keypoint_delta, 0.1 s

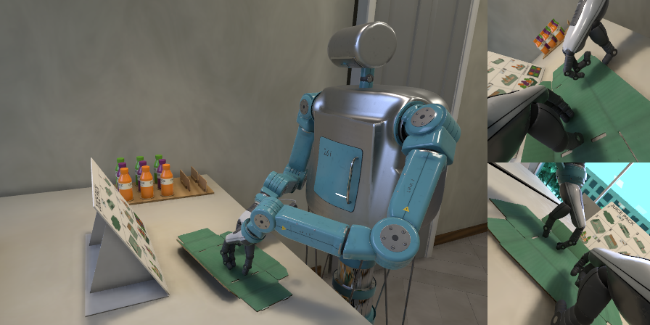R 17 545 971, -15 98 -13, -75 -20 -63, 33, tips 16 12 109, 16 76 108, 6 43 74. L -3 540 845, -1 100 -1, 73 0 -68, 32, tips 15 -23 125, 20 -71 126, 5 -70 126. Base. Camera 1408, 1 27 96, 100 -2 0

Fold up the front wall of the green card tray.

R472480482494499495500500505t500507497i500500500m500500499 L503520504515497492506502502t500501500i504488501m500501500 B500500500
